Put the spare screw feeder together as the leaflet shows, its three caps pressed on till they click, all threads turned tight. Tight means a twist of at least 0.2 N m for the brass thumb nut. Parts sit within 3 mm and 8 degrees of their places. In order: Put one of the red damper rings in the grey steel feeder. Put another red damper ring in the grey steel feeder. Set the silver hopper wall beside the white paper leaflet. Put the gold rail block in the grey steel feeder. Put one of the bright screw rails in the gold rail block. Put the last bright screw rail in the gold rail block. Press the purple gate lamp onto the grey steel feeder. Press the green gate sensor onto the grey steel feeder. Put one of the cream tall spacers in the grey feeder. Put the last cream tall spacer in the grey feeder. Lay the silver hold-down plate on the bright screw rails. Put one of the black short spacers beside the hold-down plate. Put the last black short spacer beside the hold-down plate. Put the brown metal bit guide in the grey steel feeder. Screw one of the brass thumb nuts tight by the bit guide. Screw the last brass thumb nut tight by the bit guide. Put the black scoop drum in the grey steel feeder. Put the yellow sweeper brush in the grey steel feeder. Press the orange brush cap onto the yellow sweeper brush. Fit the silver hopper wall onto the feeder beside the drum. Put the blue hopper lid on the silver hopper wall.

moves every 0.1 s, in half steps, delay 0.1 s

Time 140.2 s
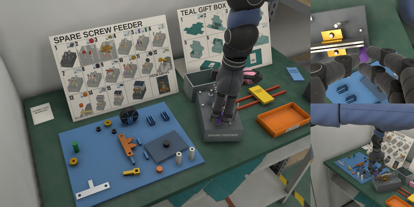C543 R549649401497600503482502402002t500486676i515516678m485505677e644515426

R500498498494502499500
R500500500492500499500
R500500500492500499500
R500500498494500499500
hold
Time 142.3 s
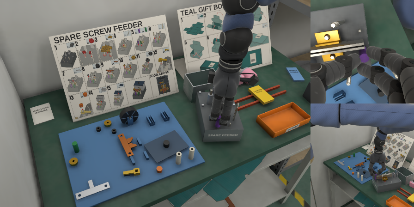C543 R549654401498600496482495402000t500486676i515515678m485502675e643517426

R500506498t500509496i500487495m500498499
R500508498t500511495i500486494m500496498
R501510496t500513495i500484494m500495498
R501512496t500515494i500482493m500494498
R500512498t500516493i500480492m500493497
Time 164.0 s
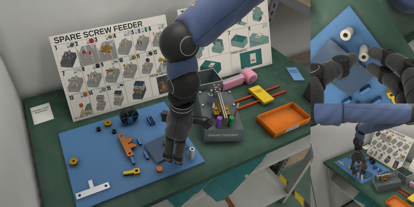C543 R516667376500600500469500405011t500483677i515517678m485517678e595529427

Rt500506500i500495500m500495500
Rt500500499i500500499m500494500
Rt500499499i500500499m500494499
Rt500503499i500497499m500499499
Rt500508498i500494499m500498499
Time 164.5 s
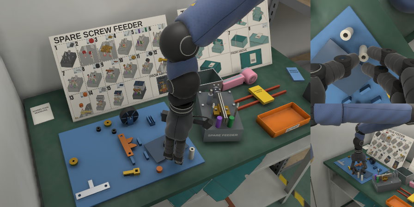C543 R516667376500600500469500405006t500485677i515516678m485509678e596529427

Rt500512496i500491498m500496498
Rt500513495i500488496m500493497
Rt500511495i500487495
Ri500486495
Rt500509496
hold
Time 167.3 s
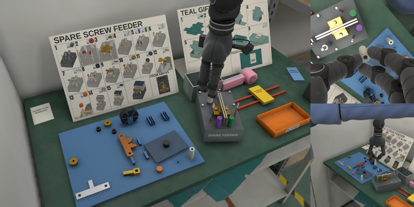C543 R542628406500600497457497410000t500489676i515517679m485504675e641504426

R512522511
R504512501t500508497i500484494
hold
R499498496
hold
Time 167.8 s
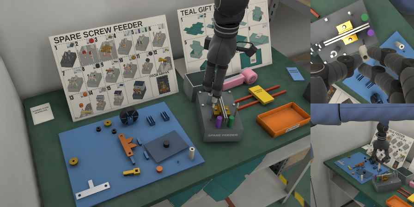C543 R545632409500600498457498410000t500489676i515517679m485504675e643505426

hold
hold
R499496496
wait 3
R499500496494500501500
R497502496488500502500
hold
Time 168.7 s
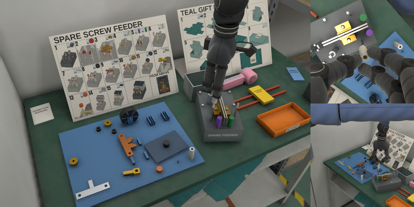C543 R544633408499600493457494410000t500489676i515517679m485504675e644506426

R500500498
R499500496
R499502496
R499504496
R499504496
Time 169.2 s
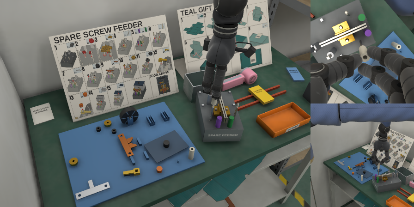C543 R544634408499600492457493410000t500489676i515517679m485504675e643507426

hold
R500498498
hold
hold
R502502498
R502508500
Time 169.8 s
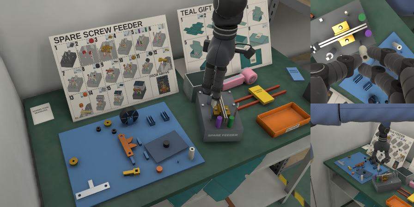C543 R544635408499600493457493410000t500489676i515517679m485504675e643507426

R500514500
R500518498
R501522496
R501524496500502502500
R500526498t500508497i500484493
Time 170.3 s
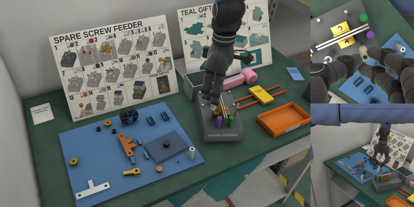C543 R545641408499600492457493410000t500489676i515517679m485504675e643510426

R500530498500500500500e490514501
R501532496e488514502
R500530498e494514501
R500524498e498512500
R500514498
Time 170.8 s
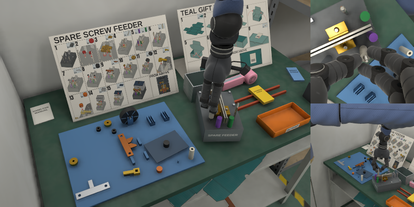C543 R545650409499600492457492410000t500489677i515517679m485503675e640513427

R500508498
R500508498
R500506498
R500502498
R500500498
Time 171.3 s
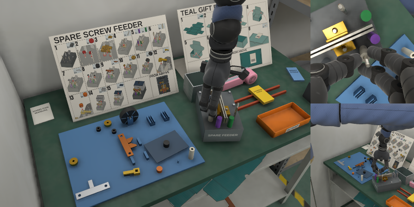C543 R544653408499600492457492410000t500489677i515517679m485503675e639515427

hold
hold
hold
Rt500504499i500492497m500499500
Rt500499500i500499500m500499500
Rt500499500i500501500m500502500
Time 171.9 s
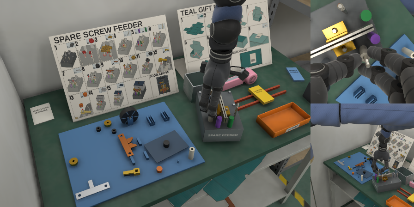C543 R544653409499600492457492410000t500488677i515518679m485503675e639515427

Rt500497500i500502500m500503500
Rt500496499i500503499m500505500
Rt500494500i500504499m500509501
Ri500503499m500509502
Ri500500499m500508502
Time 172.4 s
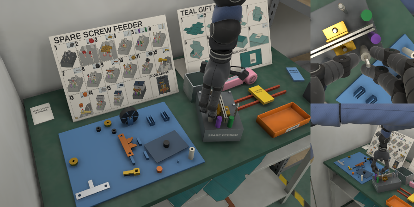C543 R544653409499600492457492410013t500482677i515522678m485512676e639515427

R501492496t500499500i500496500m500505502
R501480496m500503501
R500462498m500502501
R498448498
R497440494500504500500i500499500
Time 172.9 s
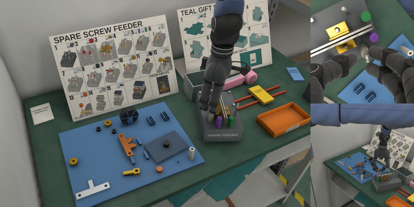C543 R545646409498600492457492410015t500481677i515519678m485517678e642512426

R497436492500512498500e512472498
R494446487499524496500
R492466483501536496500
R491484481501544496500
R489490479501546496500
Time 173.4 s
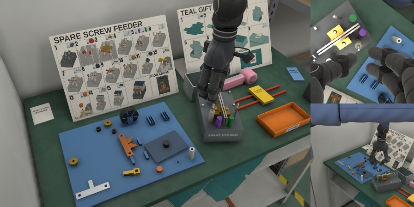C543 R543634406498600494434494425014t500481677i515518678m485517678e643508426

R489492477501546496500e484500504
R489492477501546496500
R489492477501544496500
R489494477502544498500
R489496477502546498500
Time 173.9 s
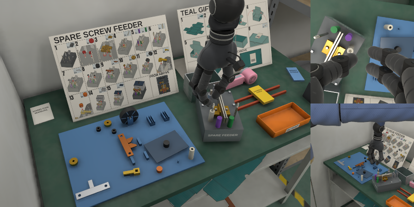C543 R540633400499600496408497460014t500481677i515518678m485517678e638509427

R491496477502546498500e484504502
R489496477502546498500e482502502
R487496478502546498500e482504502
R489496477502546498500
R491496477502544498500
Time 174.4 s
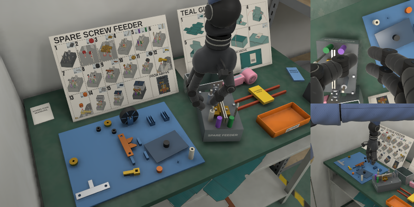C543 R537633395499600497400500504014t500481677i515518678m485517678e632509428

R491498475502544498500
R489498477504546499500
R487500478504546499500
R489500477502544500500e480504501
R484508468502538500500
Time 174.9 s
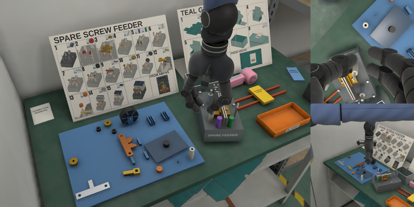C543 R534633389500600500411500546014t500481677i515518678m485517678e626511429

R475522451502528500500
R475544453500516500500
R486568474500506500500
R499576492e489544495
R504568497e497534496
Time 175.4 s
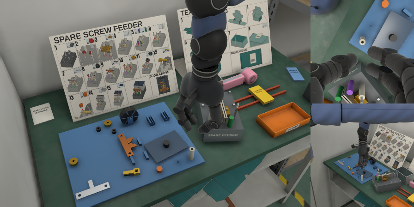C543 R529648381501600500419500559014t500481677i515518678m485517678e615521429

R502550498
R499536496
R499520496
R500508498
hold
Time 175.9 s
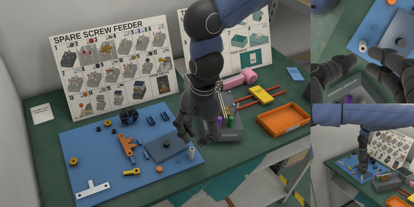C543 R529658381500600500419500558014t500481677i515518678m485517678e614526428

hold
R499506496t500496500i500503500m500504500
R499516494
R499522494i500503500
R499524496
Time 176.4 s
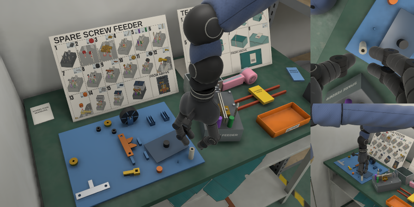C543 R529661381500600500419500558021t500477677i515521678m485521678e614529428

R502524498
R502522498
R500516498
R499510496
hold
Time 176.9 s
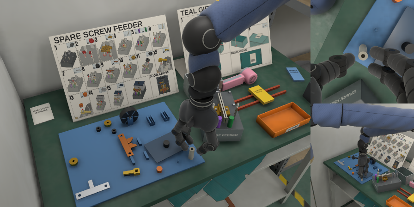C543 R529667381500600500419500558022t500477677i515521678m485521678e613532427

hold
hold
R500498498t500505500i500495500m500495500
R499500496
Rt500505500i500494500m500495500
Rt500505500i500494500m500495500
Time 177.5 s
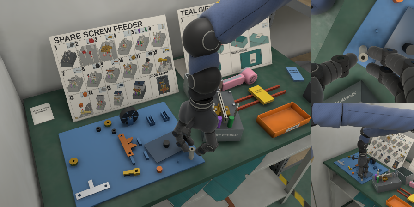C543 R529668381500600500419500558013t500482677i515517678m485517678e613533427

Rt500505500i500494500m500495500
Rt500501500i500499500m500495500
Rm500494500
Rm500494500
Rt500506498i500494498m500498499
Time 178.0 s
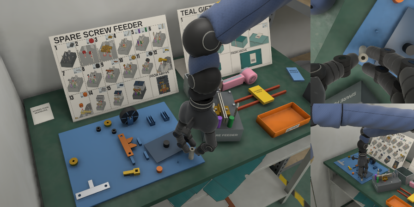C543 R529668381500600500419500558007t500483677i515515679m485509678e613533427

Rt500511496i500490497m500497497
Rt500513494i500488495m500495496
Rt500511495
R502496498t500510496i500486495
R502492498
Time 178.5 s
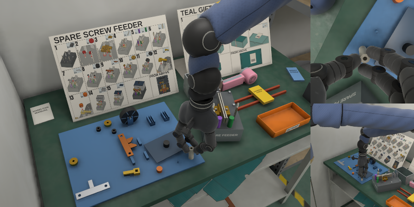C543 R529668381500600500419499558000t500487676i515515679m485503675e613533427

R500486498m500499500e502490502
R499484496e502490502
R499484496e504492501
R502480498e506490501
R502476498e510488503
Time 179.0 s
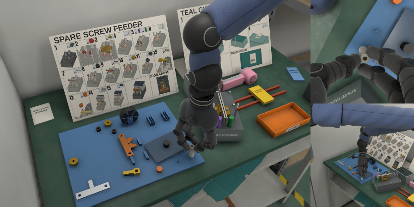C543 R529664381500600500419499558000t500488676i515515679m485503675e614530428

R500466498e508482503
R500454498e508476503
R500438498e510470503
R497426496e511460505
R499412496e513452504
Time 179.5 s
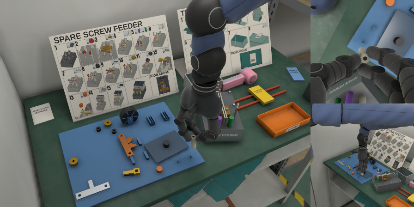C543 R529650381499600501419499558000t500488676i515515679m485503675e616522429

R502402500500502498500e519448504
R513404508500506498500e534450501
R529416518500510498500e552450499
R555444537500520500500e576442496
R576470552502528500500t500508497i500485494
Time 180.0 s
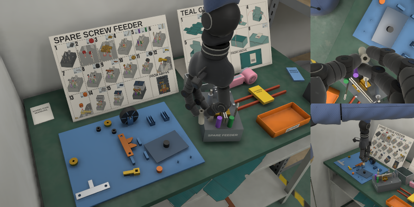C543 R536627386499600501425499566000t500488676i515515679m485503675e628506429

R584488557502532500500
R584496557502532502500
R576502556502530502500
R569506549502526500500
R558510539502514500500e571496476
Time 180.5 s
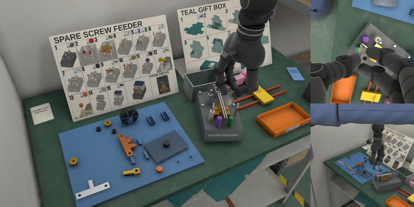C543 R559627402498600502446497584000t500487676i515515679m485503675e659507422

R544514530
R527518519
R515520508
R506512501
hold
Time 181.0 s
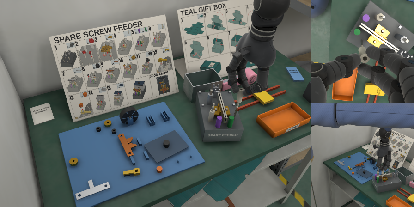C543 R566632408498600503448497585000t500487676i515515679m485503675e666508419

hold
hold
R501498496503500504500
R501500494505502507500
R503502492505502509500
R503502494505500507500
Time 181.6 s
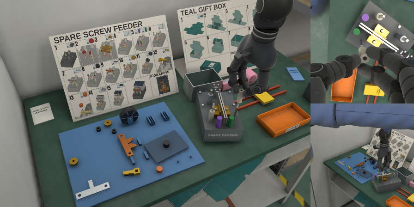C543 R566633407495600505448493585000t500487676i515515679m485503675e670508417

hold
R499500496502500502500
R499500496
R499502496
R499504496
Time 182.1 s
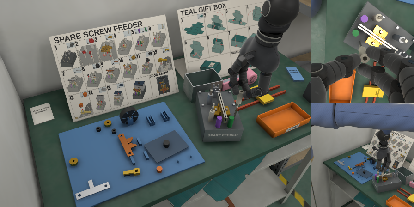C543 R566634407492599507449490585000t500487676i515515679m485503675e672509416

R499504496t500508497i500484493
hold
R500498498
hold
hold
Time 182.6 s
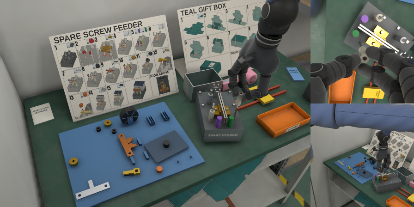C543 R566635407492599507449490585000t500487676i515515679m485503675e672510416

R501502496
R502508498
R502514498t500507497i500486494m500501500
R500516498t500503499i500489496m500503502
R500520498i500490496m500504502
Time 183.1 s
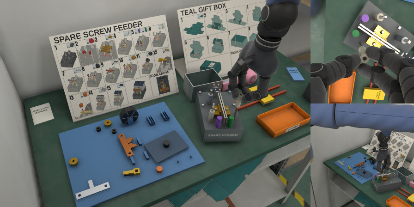C543 R567638407492599507449490585000t500487676i515515679m485503675e671511417

R499524496t500503499
R499528496i500492497
R501532496e494506503
R501532496t500505498i500491497
R502528498t500506498i500490496m500499499
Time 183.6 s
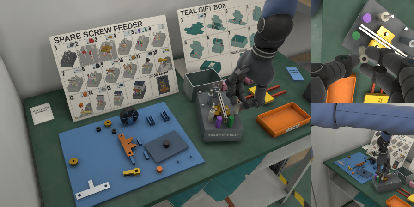C543 R566646407492599507448490585002t500486677i515514679m485507677e668513418

R502522498t500507497i500489495m500498499
R502516498t500508497i500488495m500498499
R502510498t500509497i500487495m500497499
R502508498t500509497i500486495m500497499
R502506498t500509496
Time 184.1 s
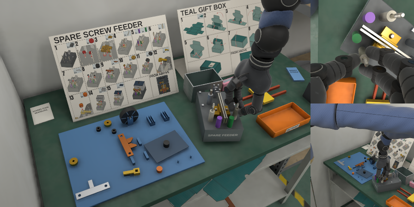C543 R566652407492599507448490585000t500487676i515514679m485504675e667515418

R502504498i500486494
hold
R500500498
hold
hold
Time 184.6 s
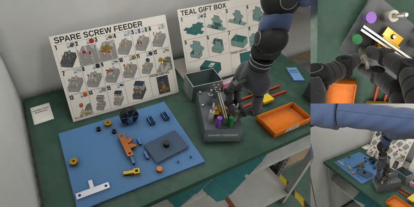C543 R566653407492599507449490585000t500487676i515514679m485503675e667516418

R502496498t500507497i500487495m500501500
Rt500508496i500486494m500500499
Rt500506498i500489496
Rt500502499i500496499m500499500
Rt500499500i500501500m500501501
Rt500498500i500502500m500502501
Rt500497500i500503500m500504501
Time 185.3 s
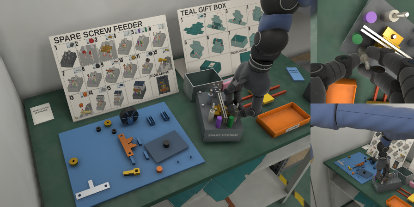C543 R567653407492599507449490585002t500486676i515516679m485503675e667516418

Rt500496500i500503499m500505500
Ri500503499m500510501
Ri500501499m500510502
R498494498t500499500i500499500m500508502
R500484498
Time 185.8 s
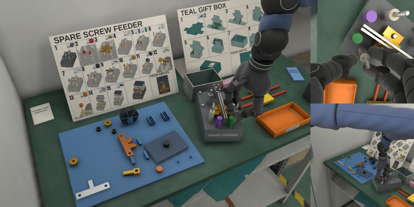C543 R567653407492599507449490585013t500481676i515519678m485514677e667516418

R499470496m500503501
R499454496
R499444496
R501438496e521476493
R500442498
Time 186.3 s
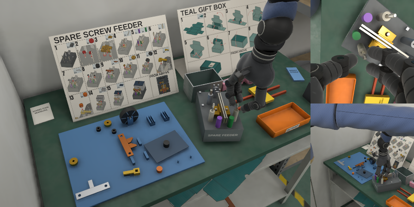C543 R567643407492599508449489585015t500481676i515518678m485518678e671511417

R498464498
hold
hold
hold
hold
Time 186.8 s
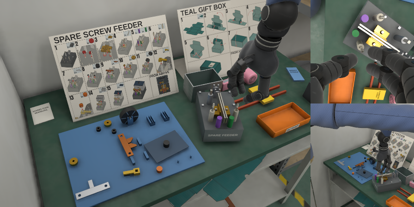C543 R566637407492599507449489585015t500481676i515518678m485518678e671510416

Rt500489504i500510503m500511504
R499496496t500470507i500533506m500531506
Rt500442504i500553504m500555504
Rt500441496i500552498m500557497
Rt500462494i500538494m500541494
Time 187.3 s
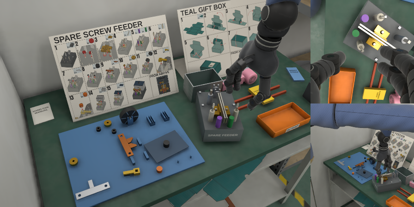C543 R567637407492599507449490585101t500436684i515560685m485560685e671510416

Rt500481494i500523494m500521494
Rt500492497
hold
R499496496t500504499i500497499m500497499
R493488493500498500500t500513500i500488500m500488500
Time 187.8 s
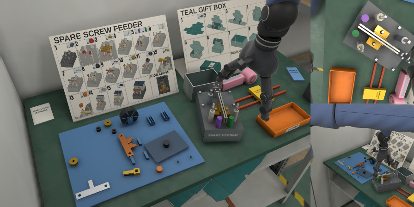C543 R567637407492599507449490585152t500408677i515590678m485590678e671510416

R482478488500496500500i500489500m500488500
R465476480500492500500t500510500i500489500m500489500
R450480472502484498500t500507500i500489500m500489500
R437486468501470496500t500506500i500489500m500489500e425490530
R426490463501456496500t500506500i500489500m500489500e413490532
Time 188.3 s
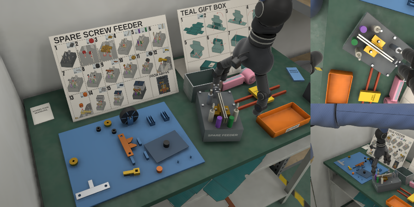C543 R558632403492599507440489579124t500425677i515571679m485571678e659508422

R424490462503448496500t500507500i500489500m500489500e409494528
R426492460503444496500t500507500i500489500m500489500e407494527
R424494460501444496500t500508500i500489500m500489500
R426498462501444496500t500508500i500489500m500488500
R426498462503444496500t500509500i500489497m500488496
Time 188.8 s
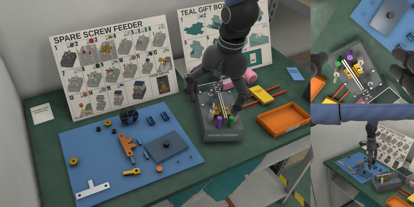C543 R536631393494600505408492539096t500436677i515554678m485554678e630506428

R424496462503444496500t500509499i500488491m500488490e404494507
R424496462501444496500t500509499i500488485m500488484e406492505
R424496462501444496500t500509500i500495493m500496493
R424496462502444498500t500512493i500496493m500497494
R428502459500444498500t500512488i500498496e414500493
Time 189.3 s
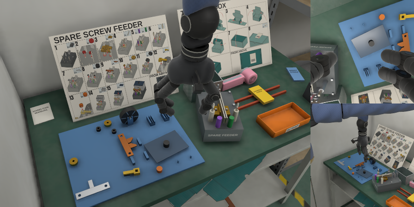C543 R515631382495600505401496485065t500450676i515538666m485537665e601505429

R426496462500444498500t500511485i500498496e414492489
R424496462502444498500t500506497i500498498m500498498e411494486
R424498462502444498500t500498502i500500499m500500499e411496482
R424496462500444498500t500500499
R424496462500444498500t500501498i500499500m500499500
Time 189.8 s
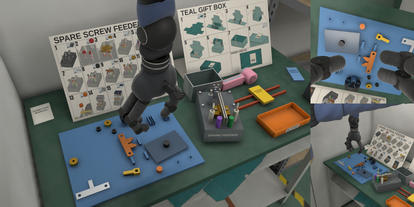C543 R494631372497600503424500435051t500461666i515535661m485535661e575502425

R426500462500444498500t500505498i500497499m500496499
R426504462500444498500t500500498i500501500m500501500e417494471
R426510462500444498500t500500497
R428518463500444500500
R435532464500444500500
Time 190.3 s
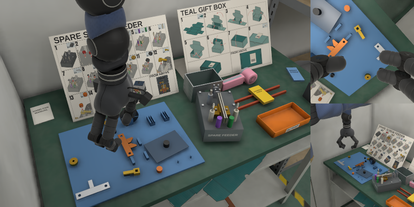C543 R473633362499600501469501405049t500464661i515535661m485535661e552502416

R439542470500444500500
R446554473500444500500e437524466
R457566478500444500500e441528468
R465574480500446500500
R476580483500458500500
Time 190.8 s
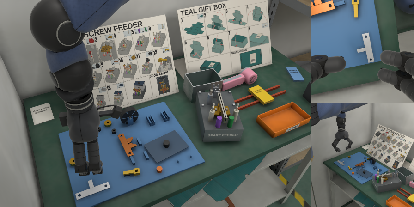C543 R458649355500600500523500403050t500464660i515535661m485536661e534509406

R484582488500474502500
R491572493500488502500e486552486
R497560496e490540489
R500544498500500502500
R499530496
